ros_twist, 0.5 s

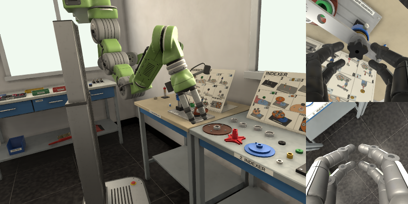R 316 -696 239, 29 -22 -93, -36 -93 10, 4, tips 18 -10 147, 18 10 147, -18 10 147, -18 -10 147. L 543 64 193, 8 3 -100, -73 69 -4, 47, tips 18 31 147, 18 -31 147, -18 -31 146, -18 31 146. Base. Camera 63 -1243 455, 20 94 -26, 97 -23 -8

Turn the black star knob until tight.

right_twist: {linear: {x: 0.000, y: 0.000, z: 0.000}, angular: {x: 0.00, y: 0.00, z: 0.00}}
right_gripper: {position: 0.004}
right_thumb: {thumb_x: 0.000, thumb_y: 0.000, thumb_z: 0.000}
right_index: {index_x: 0.000, index_y: 0.000, index_z: 0.000}
right_middle: {middle_x: 0.000, middle_y: 0.000, middle_z: 0.000}
right_ring: {ring_x: 0.000, ring_y: 0.000, ring_z: 0.000}
left_twist: {linear: {x: -0.020, y: 0.001, z: -0.003}, angular: {x: -0.06, y: 0.03, z: 2.11}}
left_gripper: {position: 0.047}
left_thumb: {thumb_x: 0.000, thumb_y: 0.000, thumb_z: 0.000}
left_index: {index_x: 0.000, index_y: 0.000, index_z: 0.000}
left_middle: {middle_x: 0.000, middle_y: 0.000, middle_z: 0.000}
left_ring: {ring_x: 0.000, ring_y: 0.000, ring_z: 0.000}
cmd_vel: {linear: {x: 0.000, y: 0.000}, angular: {z: 0.000}}
